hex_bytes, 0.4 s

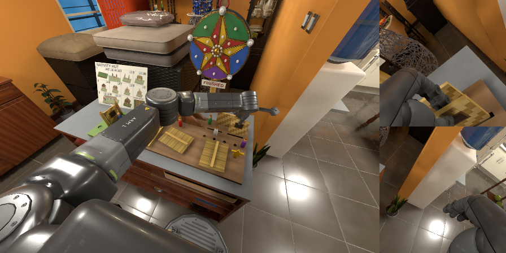R 503 148 145, 0 100 0, 50 0 87, 96, tips 15 -12 123, 21 106 124, 4 106 125, -13 107 122, -28 104 102. L 264 470 476, 1 100 3, -37 4 -93, 3, tips 15 -35 124, 24 -53 126, 7 -54 125, -10 -40 59, -21 -39 54. Base. Head 20 46. Camera 609, -1 73 68, 100 1 0

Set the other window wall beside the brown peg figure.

80080080080080080000080080080080080080080080080080080080080080080056988D4CB8077EC631FFF8008008008008008008008008008027F07E27FA7F37F0800800800800800
